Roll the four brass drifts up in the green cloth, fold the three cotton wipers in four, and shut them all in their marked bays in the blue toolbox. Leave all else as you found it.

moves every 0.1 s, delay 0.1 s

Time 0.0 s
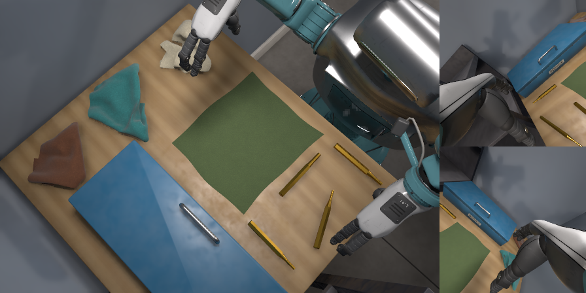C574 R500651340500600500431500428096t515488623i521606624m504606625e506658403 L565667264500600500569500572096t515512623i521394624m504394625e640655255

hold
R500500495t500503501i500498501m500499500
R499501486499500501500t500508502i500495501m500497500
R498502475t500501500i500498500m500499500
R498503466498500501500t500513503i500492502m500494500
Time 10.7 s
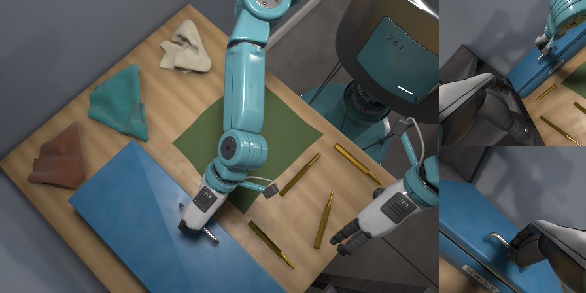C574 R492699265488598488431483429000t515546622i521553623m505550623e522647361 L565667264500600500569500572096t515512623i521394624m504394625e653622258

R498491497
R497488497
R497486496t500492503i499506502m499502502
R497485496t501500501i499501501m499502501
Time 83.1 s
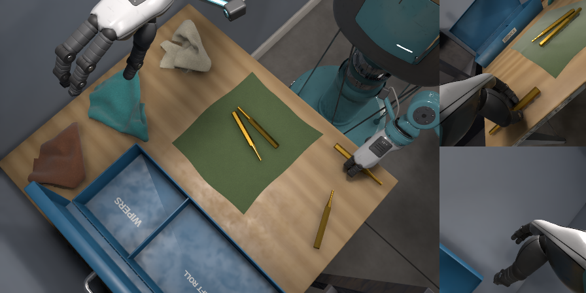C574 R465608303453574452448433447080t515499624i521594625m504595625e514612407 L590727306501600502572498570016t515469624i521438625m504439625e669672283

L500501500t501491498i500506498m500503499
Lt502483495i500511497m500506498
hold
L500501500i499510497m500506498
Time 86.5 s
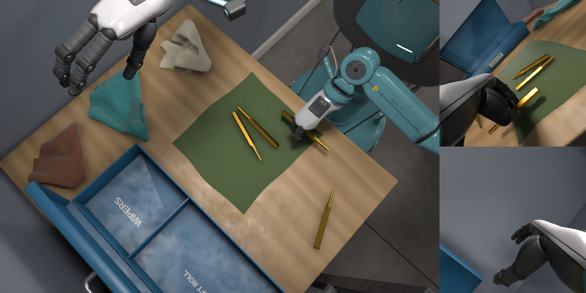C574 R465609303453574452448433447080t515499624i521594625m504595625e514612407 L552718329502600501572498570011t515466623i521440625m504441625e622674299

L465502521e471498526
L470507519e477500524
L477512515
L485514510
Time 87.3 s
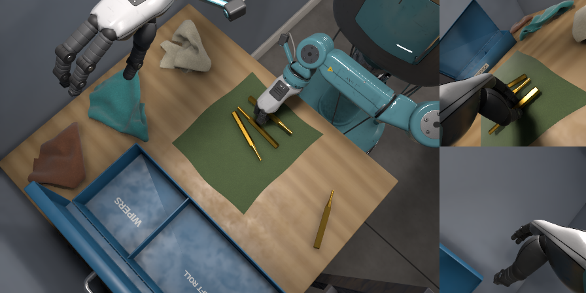C574 R465608303453574452448433447080t515499624i521594625m504595625e514612407 L534726340502600501572498570011t515466623i521440625m504441625e611676313

L498503498
L497501496
L497501495
L496501495
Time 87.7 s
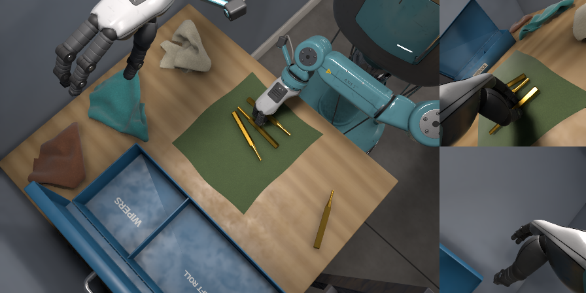C574 R465608303453574452448433447080t515499624i521594625m504595625e514612407 L533727339502600501572498570011t515466623i521441625m504441625e611676313

L496501496
L496501496
L496501495
L496501495
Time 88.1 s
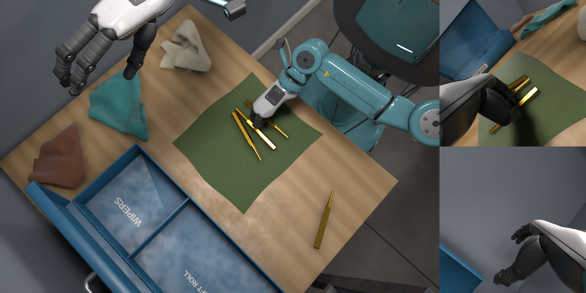C574 R465608303453574452448433447080t515499624i521594625m504595625e514612407 L532727337501600501572498570011t515466623i521441625m504441625e610675313

L497501496
L497501497
L497501497t500486496
hold
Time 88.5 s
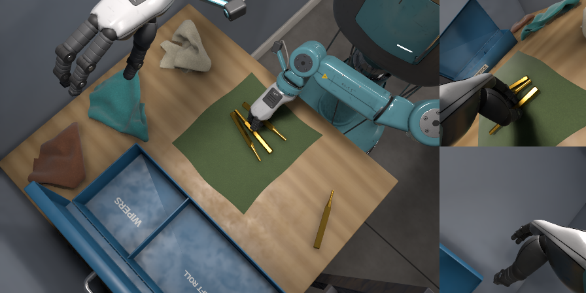C574 R465608303453574452448433447080t515499624i521594625m504595625e514612407 L530727335501600501572498570010t515466623i521441625m504441625e610675313

hold
hold
Lt501487496
L501501501t500494498i500504499m500502499
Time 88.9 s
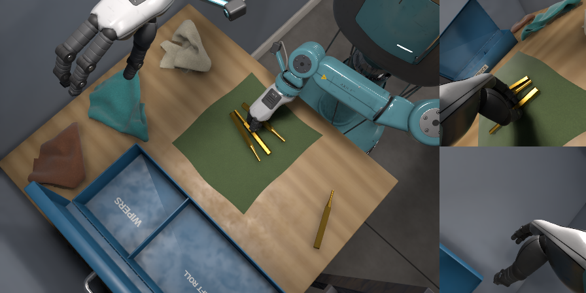C574 R465608303453574452448433447080t515499624i521594625m504595625e514612407 L530727335501600501572499570011t515466624i521441625m504441625e610675313

L501500501t500501500i500499500m500499500
L501500501
L501499501t500502500i500498500m500498500
L501496501t500499500i500501500m500500499
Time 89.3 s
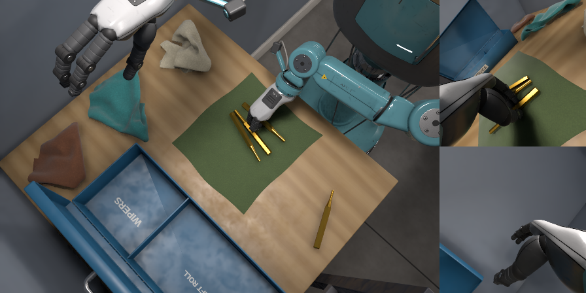C574 R465608303454574452448433447080t515499624i521594625m504595625e514612407 L530727335502600501572498570014t515468624i521439625m504439625e610675313

L500492501t500501500i500499500m500499500
L500489499t500502500i500497500m500496500
L503488495500502500500t500505500i500495500m500494501
L506487488500505500500t500503500m500496500e508491482
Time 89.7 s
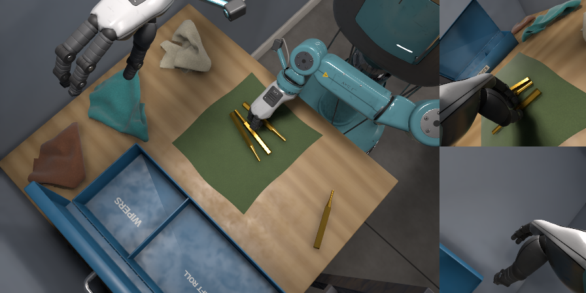C574 R465608303454574452448433447080t515499624i521594625m504595625e514612407 L531723335502600501572498570017t514469624i521438625m504437625e610673311

L510485480501510500500t501505500i500495500m500495500
L514484474501513500500
L517489471500514500500
L517496470500515500500t500501501
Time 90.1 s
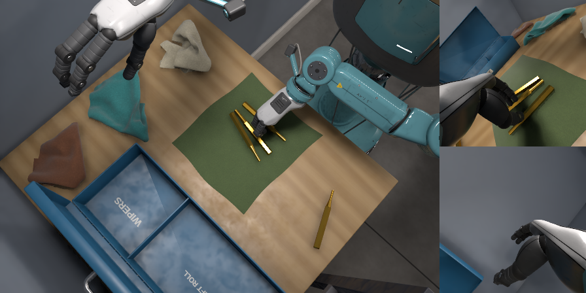C574 R465608303454574452448433447080t515499624i521594625m504595625e514612407 L535717326501600501582498558028t515474624i521432625m504431625e619670299

L517500469500515500500
L518500467500515500500
L518500467501515500500e532490477
L518500468501515500500
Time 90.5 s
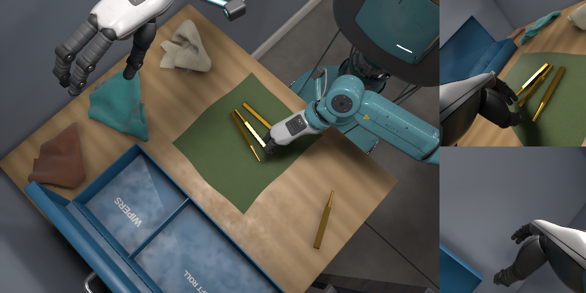C574 R465608303454574452448433447080t515499624i521594625m504595625e514612407 L543717313501600500592499538029t515475625i521432625m504431625e633667289

L518500468500515499500
L518500467500515500500
L518501467500514500500
L519501467500515500500
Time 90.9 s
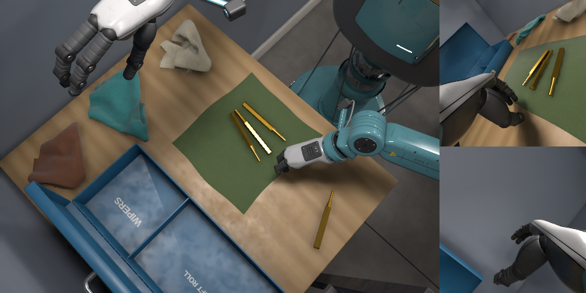C574 R465608303454574452448433447080t515499624i521594625m504595625e514612407 L551717299502600500599498517029t515475625i521432625m504431625e645664282

L518500467500515500500
L517500467500515500500
L516501468500515500500
L516501468500515500500
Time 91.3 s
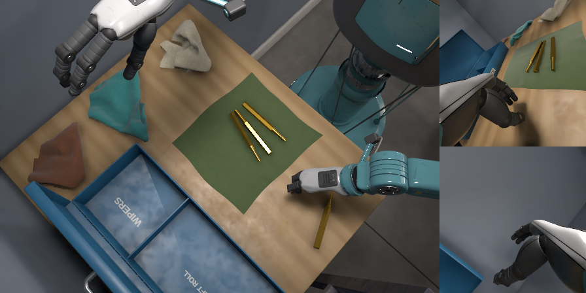C574 R465608303454574452448433447080t515499624i521594625m504595625e514612407 L558717285502600500600498495029t515475625i521432625m504431625e654661280

L516502469500515499500
L515503470500515499500
L512509475500513500500
L508515481500511500500
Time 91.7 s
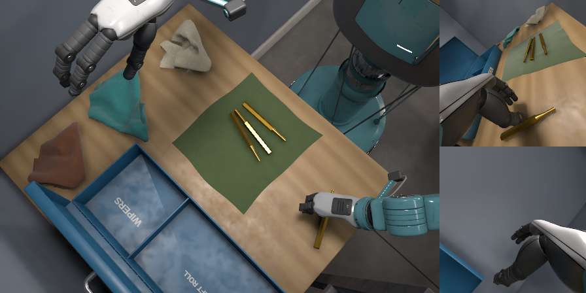C574 R465608303453574452448433447080t515499624i521594625m504595625e514612407 L564718272502600500597498474029t515475625i521432625m504431625e655662280

L505516487500508500500
L503513491499505500500
L502507496
hold
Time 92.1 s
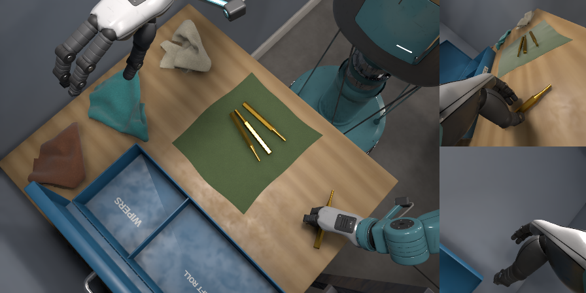C574 R465608303453574452448433447080t515499624i521594625m504595625e514612407 L566724267501600500593499464029t515475625i521432625m504431625e653665281

hold
hold
L500501504e501497499
L500502507
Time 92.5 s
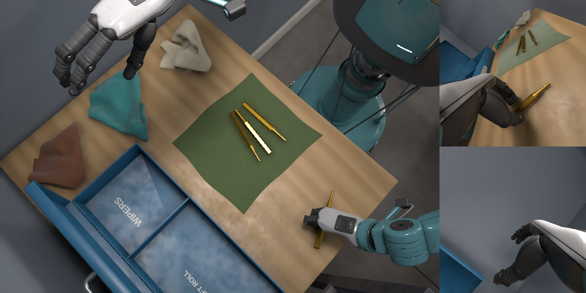C574 R465608303453574452448433447080t515499624i521594625m504595625e514612407 L567724267502600499593498464029t515475625i521432625m504431625e653664281

L500501506
hold
hold
hold
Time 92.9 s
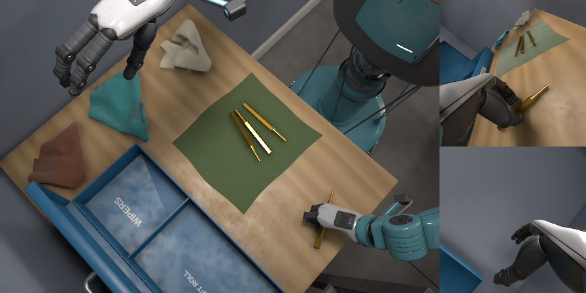C574 R465609303454574452448433447080t515499624i521594625m504595625e514612407 L567724269502600499593498464029t515475625i521432625m504431625e654664281

L501502501
L502504503
hold
L500502501
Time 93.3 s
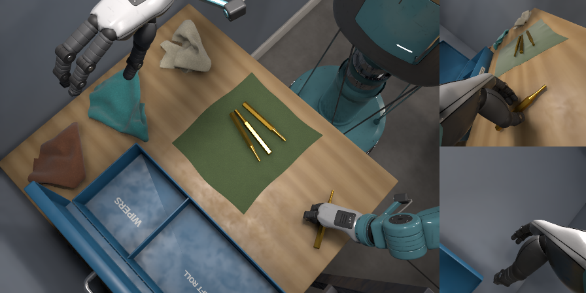C574 R465608303454574452448433447080t515499624i521594625m504595625e514612407 L567725270502600499593498464029t515475625i521432625m504431625e654665281

L500503500
L500504500
hold
hold
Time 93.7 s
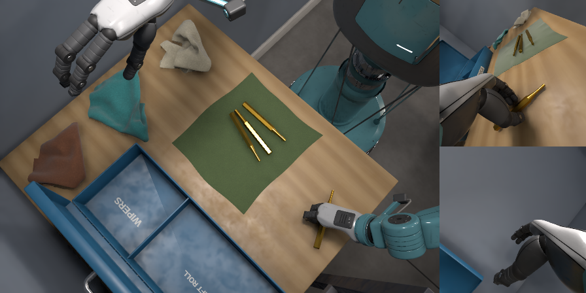C574 R465608303453574452448433447080t515499624i521594625m504595625e514612407 L567727270502600499593498464029t515475625i521432625m504431625e654665281

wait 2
L500501500
L500502500
L500503500
Lt500493500i500503501m501504501
L500503500
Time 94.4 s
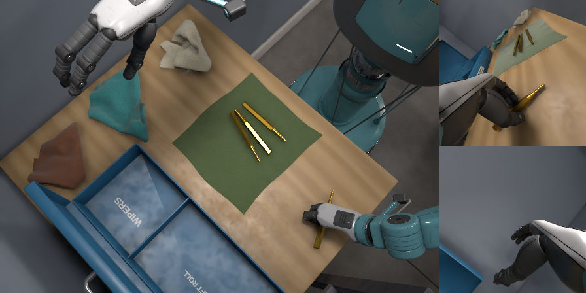C574 R465608303453574452448433447080t515499624i521594625m504595625e514612407 L567727270502600499593498464029t515475625i521432625m504431625e654665281

Li500504500m500504500
L501503500t500498500i500506500m500506500
Lt500493498i500506499m500503499
Lt501486495i500509497m500505498
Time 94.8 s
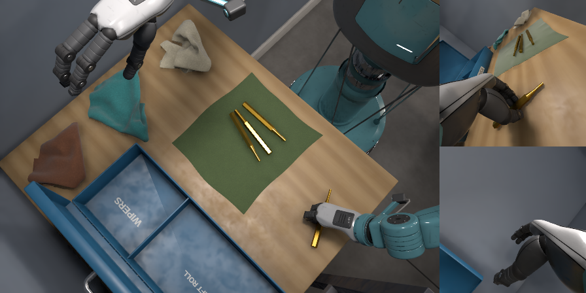C574 R465608303453574452448433447080t515499624i521594625m504595625e514612407 L567727270501600499593499464018t515469625i521436626m504436626e654665281

Lt502481494i500511496m500505498
L501502499t501491498i500506498m500503499
Lt501488496i500509497m500505498
Lt501486495i499511497m500506498
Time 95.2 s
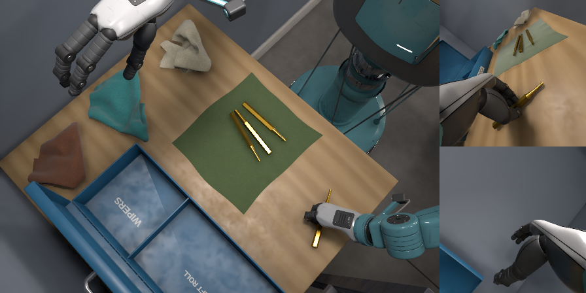C574 R465608303454574452448433447080t515499624i521594625m504595625e514612407 L567727270501600500593499464012t516464624i521438625m504438625e654665281

Lt501485495
hold
L501503499
hold
L501503499500500499500
hold
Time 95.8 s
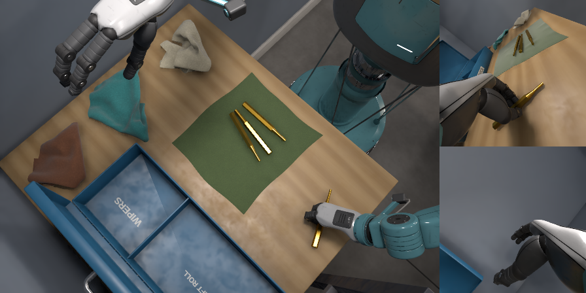C574 R465608303453574452448433447080t515499624i521594625m504595625e514612407 L567727270501600500593499464011t515464624i520439625m504438625e654665281

hold
L501501499500500500500
L501500499
L501499499
L501497499
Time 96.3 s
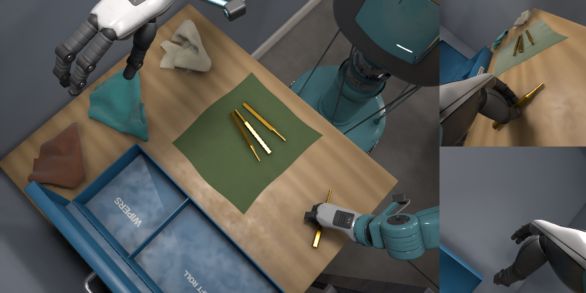C574 R465609303454574452448433447080t515499624i521594625m504595625e514612407 L567727270502600500593499464011t515464624i520438625m504438625e654665281

L500494500
L500491500
L500490500
L499489501
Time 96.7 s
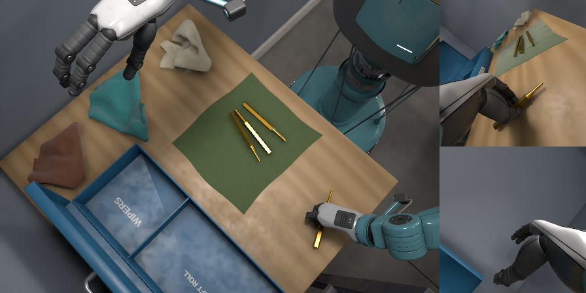C574 R465608303454574452448433447080t515499624i521594625m504595625e514612407 L567724269502600500593498464011t515464624i520439625m504438625e654664281

L498489506500497500500
L497489511500494500500
L495489519500490499500
L492488525500486500500
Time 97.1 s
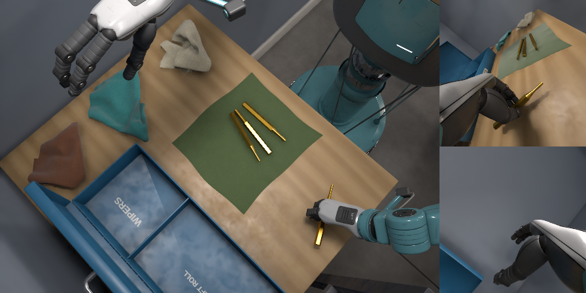C574 R465608303454574452448433447080t515499624i521594625m504595625e514612407 L566720273502600500595498470011t515464624i520439625m504438625e656662280

L491491529500485500500
L490496530500485500500
L489499531500485500500
L488500532500485500500
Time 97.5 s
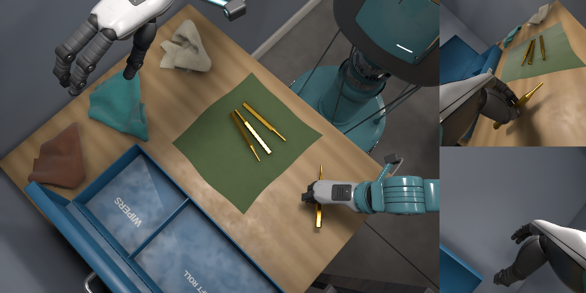C574 R465608303453574452448433447080t515499624i521594625m504595625e514612407 L562717285502600500600498491011t515464624i520439625m504438625e656661279

L488500533500485500500
L488500533500484500500e483506505
L488500533500484500500e480506506
L487500534500485500500
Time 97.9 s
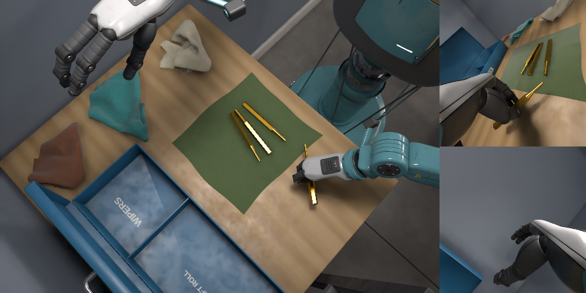C574 R465608303453574452448433447080t515499624i521594625m504595625e514612407 L557717299503600500599498514011t515464624i520439625m504438625e649664282

L486500535500485500500
L485500535500485501500
L485500535500485501500
L485501535500484500500
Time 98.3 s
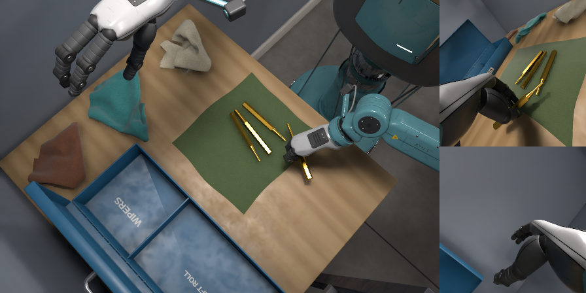C574 R465609303453574452448433447080t515499624i521594625m504595625e514612407 L551718314502600501594498535011t515464624i520439625m504438625e637669288

L484501536500484500500
L484501537500485500500e463507527
L483501536500486500500e463504529
L483502535500486500500
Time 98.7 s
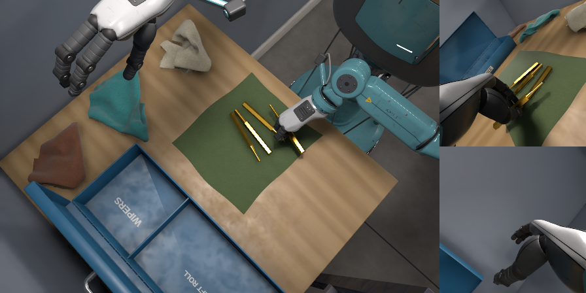C574 R465608303453574452448433447080t515499624i521594625m504595625e514612407 L545718329502600501583498556011t515464624i520439625m504438625e621673299

L486508530500488500500
L489513523500491500500
L492514514499495500500
L495512508499497500500
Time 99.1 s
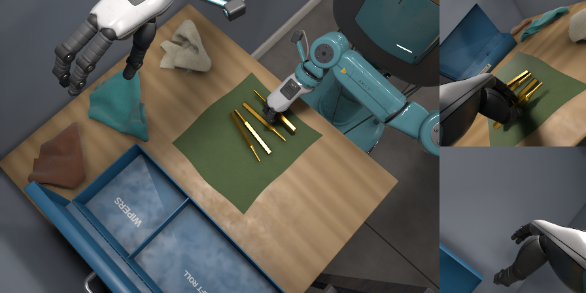C574 R465608303453574452448433447080t515499624i521594625m504595625e514612407 L539722341502600502573498568011t515464624i520439625m504438625e613676310

L498510504
L499508501
L499505498
L498503497
